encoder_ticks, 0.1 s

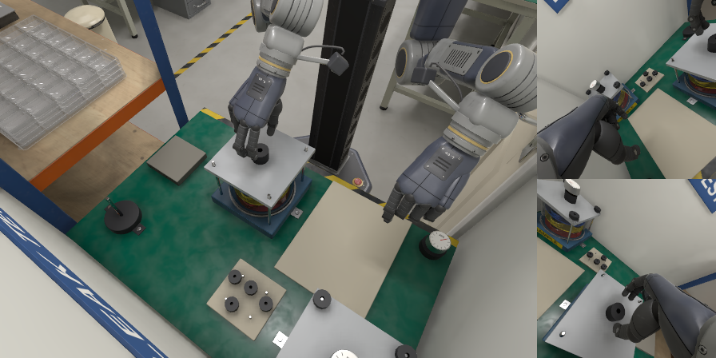R joints -49 25 5 90 -29 -88 38, 461 58 200, 1 -4 -100, 100 -2 1, 52, tips 15 13 125, 24 80 126, 6 80 125, -10 40 66, -22 39 60. L joints 34 14 -2 106 26 -92 -38, 444 336 203, 0 0 -100, -98 22 0, 35, tips 15 -12 124, 15 -81 126, 6 -44 74, -10 -40 66, -21 -39 60. Torso joints 719. Base. Camera 783 305 691, -44 -32 -84, -56 83 -2
1491,2337,2109,3075,1715,1044,2475,52,15,13,125,24,80,126,6,80,125,-10,40,66,-22,39,60,2437,2208,2030,3254,2340,1004,1618,35,15,-12,124,15,-81,126,6,-44,74,-10,-40,66,-21,-39,60,719,0,0,2048

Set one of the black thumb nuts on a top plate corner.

1493,2339,2110,3071,1717,1046,2474,52,15,13,125,24,81,125,6,81,126,-10,40,65,-21,39,60,2435,2211,2029,3249,2339,1005,1619,36,15,-12,124,15,-80,126,6,-43,74,-10,-40,66,-21,-39,59,719,4,0,2048
